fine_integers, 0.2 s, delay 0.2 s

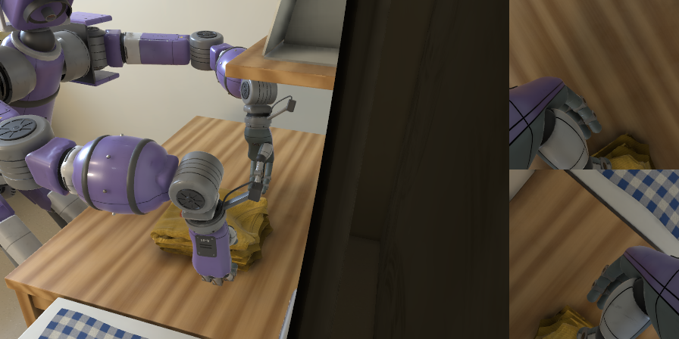R 678 -166 77, -9 78 -62, 16 -60 -78, 32, tips 15 23 124, 21 71 125, 4 70 125, -12 71 121. L 633 84 77, 18 -77 -61, 5 -61 79, 32, tips 15 -23 124, 21 -70 125, 4 -71 125, -12 -71 122. Base. Camera 933 -708 592, -32 81 -49, 92 38 3
67837,-16576,7712,-22246,-2304,189,3200,1471,2323,12400,2085,7059,12507,391,6986,12528,-1241,7071,12144,63311,8433,7743,22297,1533,1727,3200,1472,-2327,12430,2111,-6995,12505,421,-7059,12480,-1207,-7067,12163,0,0,0

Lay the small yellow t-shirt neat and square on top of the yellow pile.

67578,-14289,7713,-22244,-2317,194,3183,1486,2378,12402,2081,7076,12506,393,6947,12493,-1237,7021,12139,63965,6198,7760,22298,1535,1729,3220,1487,-2338,12431,2108,-6942,12502,424,-7000,12477,-1204,-7016,12160,16,14,0
